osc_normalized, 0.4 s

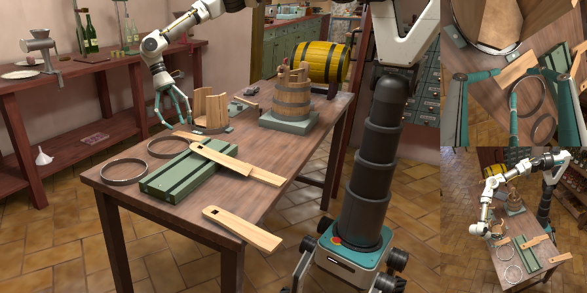R 387 -629 57, -2 48 -88, 75 59 30, 69, tips 0 -41 200, 36 20 200, -36 21 200. Base. Camera 1121 230 517, -67 -59 -45, -66 75 0

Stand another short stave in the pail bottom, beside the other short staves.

[-0.004, 0.002, -0.077, -0.006, 0.011, 0.001, 0.21, 0.000, 0.000, 0.000, 0.000, 0.000, 0.000, 0.000, 0.000, 0.000, 0.000, 0.000, 0.000]
